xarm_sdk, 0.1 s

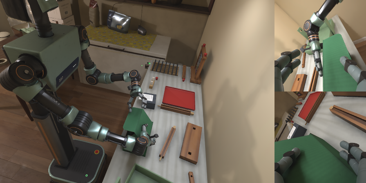R 626 -14 945, 17 81 -56, 55 -55 -63, 86, tips 0 -53 145, 12 51 147, -12 51 147. L 518 43 1089, 27 -88 -39, -78 4 -63, 86, tips 0 52 146, 12 -51 146, -12 -51 147. Base. Camera 613 -658 1831, -11 75 -65, 97 21 8
right.set_servo_cartesian([626.2, -14.0, 944.5, -131.5, -32.7, 13.6])
right.set_gripper_position(582)
right.move_thumb(0.0, -52.9, 145.2)
right.move_index(11.5, 50.5, 146.8)
right.move_middle(-11.5, 50.7, 146.5)
left.set_servo_cartesian([518.4, 42.7, 1088.6, -121.7, -42.3, -140.4])
left.set_gripper_position(582)
left.move_thumb(0.0, 52.5, 145.7)
left.move_index(11.5, -50.8, 146.3)
left.move_middle(-11.5, -51.3, 146.6)
base.move(0.0, 0.0, 0.0)

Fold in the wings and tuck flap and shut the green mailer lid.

right.set_servo_cartesian([623.5, -13.7, 944.1, -131.3, -32.5, 13.4])
right.set_gripper_position(572)
right.move_thumb(0.0, -51.2, 145.3)
right.move_index(11.5, 50.3, 147.1)
right.move_middle(-11.5, 50.1, 146.9)
left.set_servo_cartesian([511.9, 37.5, 1070.5, -121.8, -42.2, -140.4])
left.set_gripper_position(581)
left.move_thumb(0.0, 52.6, 145.7)
left.move_index(11.5, -51.2, 146.5)
left.move_middle(-11.5, -51.5, 146.7)
